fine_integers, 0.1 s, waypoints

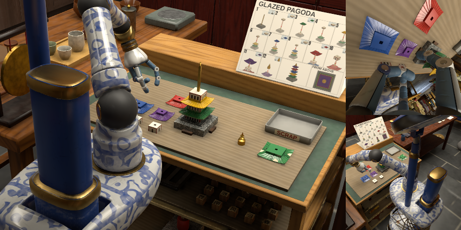R 504 183 911, -1 -48 -88, 0 -88 48, 47, tips 0 16 116, 35 19 147, -34 20 147. Base. Camera -944 -722 1777, 76 42 -50, 50 -87 4
50420,18340,91095,26420,-78,-85,4717,0,1569,11615,3471,1929,14727,-3404,1976,14690,0,0,0

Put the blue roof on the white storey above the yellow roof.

50443,22074,88457,26241,227,55,4786,0,1542,11688,3499,1887,14771,-3418,1955,14748,23,-3,1
